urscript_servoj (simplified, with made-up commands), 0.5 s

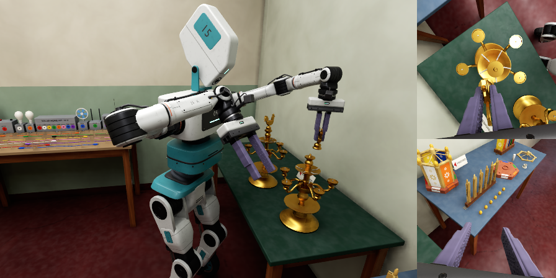R joints 119 61 -92 133 72 -93 -97, 475 -265 425, 69 -16 -71, -24 -97 0, 59. L joints 113 28 -93 68 106 -105 151, 542 196 411, 0 0 -100, -94 -34 0, 13. Torso joints 377. Base. Camera 681 -860 741, -52 78 -34, 83 56 2
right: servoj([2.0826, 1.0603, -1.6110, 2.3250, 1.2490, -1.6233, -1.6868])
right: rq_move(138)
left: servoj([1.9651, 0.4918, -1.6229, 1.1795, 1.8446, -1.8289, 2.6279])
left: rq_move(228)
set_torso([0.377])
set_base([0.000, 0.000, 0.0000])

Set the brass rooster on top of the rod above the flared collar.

right: servoj([2.0813, 1.0628, -1.6118, 2.3272, 1.2470, -1.6213, -1.6865])
left: servoj([1.9880, 0.4528, -1.6547, 1.1631, 1.8782, -1.8130, 2.7067])
left: rq_move(255)
set_base([0.000, 0.000, -0.0001])
